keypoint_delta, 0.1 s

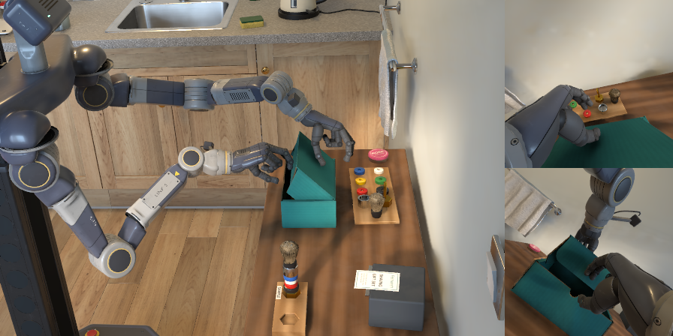R 14 890 1566, 72 69 3, 68 -72 10, 39, tips 15 19 124, 24 74 125, 7 73 125, -10 41 66, -22 39 60. L 152 870 1580, 11 91 -40, -99 7 -11, 47, tips 15 -17 124, 23 -79 126, 7 -80 125, -10 -40 66, -22 -39 60. Base. Camera 1000, -3 49 87, 100 7 0

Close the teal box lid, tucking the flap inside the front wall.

R495518499503499502506490502t500500500m500502501r500500500l500500500 L477493503493501499506500500t500507500i500500500m500500500r500500500l501500499 B500500500
